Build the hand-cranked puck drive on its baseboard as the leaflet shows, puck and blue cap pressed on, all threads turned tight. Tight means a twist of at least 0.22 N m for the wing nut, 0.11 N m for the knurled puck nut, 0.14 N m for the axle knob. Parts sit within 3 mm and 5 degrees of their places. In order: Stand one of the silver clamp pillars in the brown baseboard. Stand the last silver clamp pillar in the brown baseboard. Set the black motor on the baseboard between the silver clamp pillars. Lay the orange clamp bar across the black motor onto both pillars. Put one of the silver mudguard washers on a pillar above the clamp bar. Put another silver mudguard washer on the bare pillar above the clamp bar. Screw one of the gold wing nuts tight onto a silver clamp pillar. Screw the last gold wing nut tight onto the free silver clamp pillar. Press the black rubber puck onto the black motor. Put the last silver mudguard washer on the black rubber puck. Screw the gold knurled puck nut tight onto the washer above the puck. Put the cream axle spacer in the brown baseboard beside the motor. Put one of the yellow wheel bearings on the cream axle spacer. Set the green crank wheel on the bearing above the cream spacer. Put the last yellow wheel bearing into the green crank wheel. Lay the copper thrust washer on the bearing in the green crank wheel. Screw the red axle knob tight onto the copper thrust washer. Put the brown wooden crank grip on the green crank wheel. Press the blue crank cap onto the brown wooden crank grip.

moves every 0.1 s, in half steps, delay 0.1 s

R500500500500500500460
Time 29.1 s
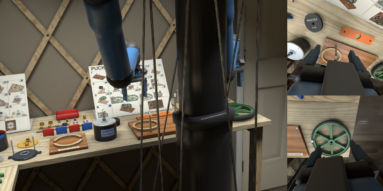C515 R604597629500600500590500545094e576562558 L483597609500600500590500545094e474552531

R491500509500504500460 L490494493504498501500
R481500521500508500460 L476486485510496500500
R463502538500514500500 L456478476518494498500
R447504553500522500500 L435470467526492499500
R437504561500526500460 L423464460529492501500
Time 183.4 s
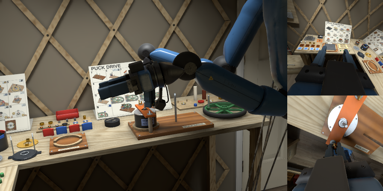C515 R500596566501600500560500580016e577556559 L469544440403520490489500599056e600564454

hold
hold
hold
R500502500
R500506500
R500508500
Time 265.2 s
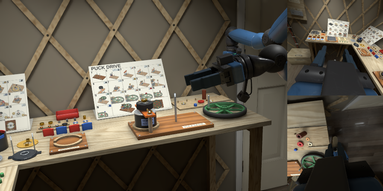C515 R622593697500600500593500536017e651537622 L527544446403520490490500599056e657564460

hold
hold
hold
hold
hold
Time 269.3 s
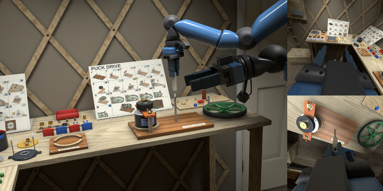C515 R530570594500600500569500573017e605531576 L527544446403520490490500599056e657564460

R500508500
R500510500
R500510500
R500510500
R501510498
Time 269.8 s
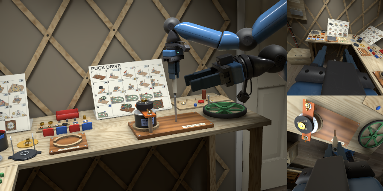C515 R530573594500600500569500573017e606532576 L527544446403520490490500599056e657564460

R501510498
R500506500
hold
hold
R502522501
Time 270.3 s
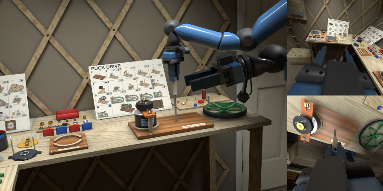C515 R530575594500600500569500573017e606532576 L527544446403520490490500599056e657564460

R502546501
R501564498
R500572500
R500574500
R500574500
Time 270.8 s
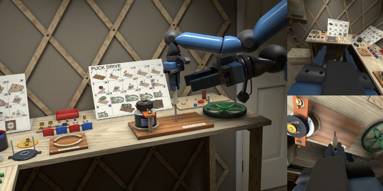C515 R530590594501600500569500573017e607534576 L527544446403520490490500599056e657564460

R500572500
R500566500
R500550500
R500532500
R503514500
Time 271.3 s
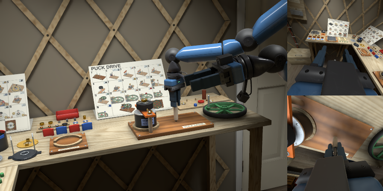C515 R530607594500600500569500573017e606532576 L527544446403520490490500599056e657564460

hold
hold
R500500500
hold
hold
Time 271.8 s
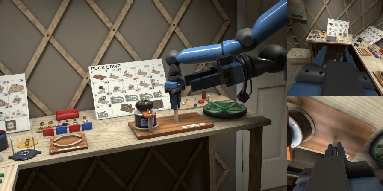C515 R530608594500600500569500573017e606532576 L527544446403520490490500599056e657564460

R500500500500500500514
hold
hold
hold
hold
hold
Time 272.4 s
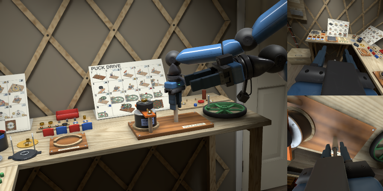C515 R530608594500600500569500573031e606532576 L527544446403520490490500599056e657564460

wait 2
R500478500500500500510
R500454500
R500430500
R503414500
R503418502
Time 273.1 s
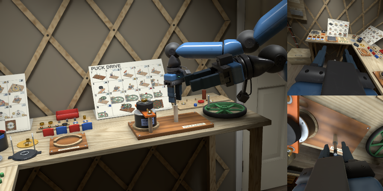C515 R530594594500600500569500573041e608534576 L527544446403520490490500599056e657564460

R509434509500500500500
R528460527
R548484546
R563500564
R570508571
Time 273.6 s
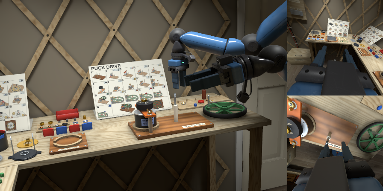C515 R539585603499600500569500573041e615540579 L527544446403520490490500599056e657564460

R573514574500498500500
R574516572
R572518571
R572520571501498498500
R571522573
